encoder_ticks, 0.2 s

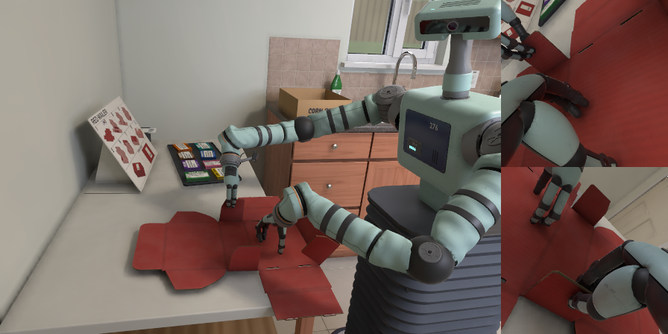R joints 65 36 -43 59 116 -80 -35, 611 -126 864, 2 6 -100, 20 98 6, 0, tips 12 35 104, 18 43 104, 5 46 105. L joints 51 29 -43 89 78 -74 9, 519 23 814, 0 0 -100, -46 89 0, 60, tips 12 -3 105, 18 -78 106, 3 -73 105. Torso joints 228. Base. Camera 748 828 1359, -18 -91 -36, -98 18 5
2793,2454,1562,2717,3370,1140,1648,0,12,35,104,18,43,104,5,46,105,2631,2373,1555,3058,2930,1203,2153,60,12,-3,105,18,-78,106,3,-73,105,228,0,0,2048

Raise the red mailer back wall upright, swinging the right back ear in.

2758,2521,1539,2889,3279,1216,1794,0,18,67,84,16,23,93,4,32,98,2617,2368,1554,3045,2921,1221,2132,43,14,-19,104,17,-69,106,3,-70,105,228,0,0,2048
